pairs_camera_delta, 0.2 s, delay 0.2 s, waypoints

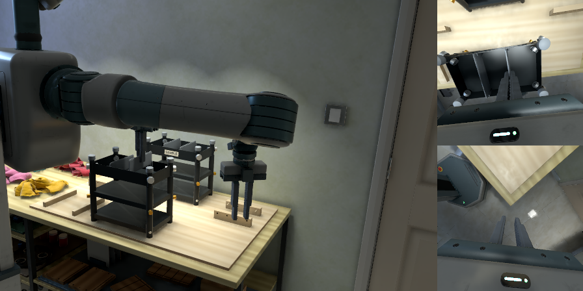R 65 210 1146, -5 96 26, 97 -2 25, 25. L -300 51 1466, -5 96 26, 91 16 -39, 2. Base. Camera 1511, 5 -96 -26

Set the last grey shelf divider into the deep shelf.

R: position x=+0 y=+0 z=+0 rotation rx=+0.4 ry=+0.0 rz=+0.2 | L: position x=+0 y=+10 z=+3 rotation rx=-0.1 ry=+0.7 rz=-0.1 grip=-2 | base forward=+0 left=+0 turn_left=+0.0
